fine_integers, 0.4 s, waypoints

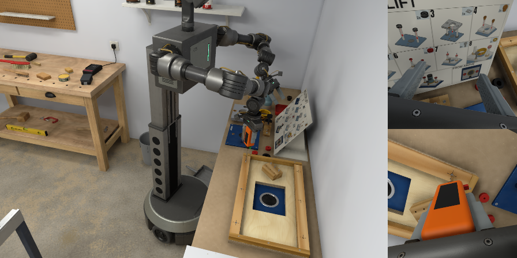R 484 -83 206, 1 0 -100, -78 63 -1, 42. L 509 298 263, 70 -10 -71, -14 -99 0, 80. Base. Camera 825 -1256 1064, -41 71 -56, 86 51 2
48355,-8254,20558,-13553,28216,-8,4180,50896,29781,26263,28454,-2047,11783,7950,0,0,0

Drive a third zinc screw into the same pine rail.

48412,-8349,18968,-13422,28230,139,3172,51187,29754,26143,28471,-2048,11743,7950,16,0,-2
